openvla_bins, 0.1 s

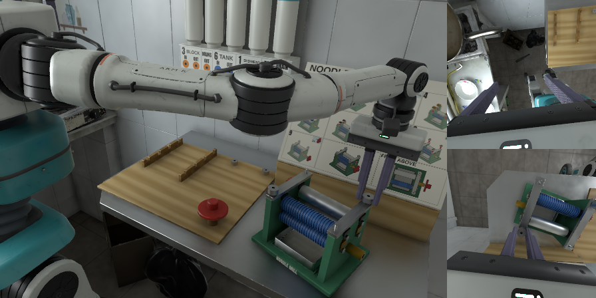R 314 101 688, -2 88 47, -81 -29 51, 22. L -527 -315 919, -2 88 47, 87 25 -42, 128. Base. Camera 578, 2 -88 -47

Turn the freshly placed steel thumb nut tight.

128 128 128 128 128 128 66 128 128 128 128 128 128 255 128 128 128
